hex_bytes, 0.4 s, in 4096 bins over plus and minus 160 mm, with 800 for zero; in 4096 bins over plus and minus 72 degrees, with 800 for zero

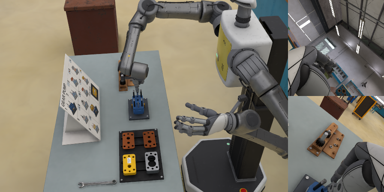R -74 1164 1375, 0 100 1, -7 -1 100, 0, tips 17 41 135, 17 60 136, 7 48 70, -11 46 62. L 111 786 803, -91 -14 40, 36 23 90, 104, tips 9 10 133, 25 -112 135, 7 -113 135, -11 -113 131. Base. Camera 1279, -2 66 75, 100 3 0

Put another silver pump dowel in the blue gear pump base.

80D7F587580C800800FFF800800800800800800800800800800800800800800800800800800000800800800800800800800800800800800800800800800
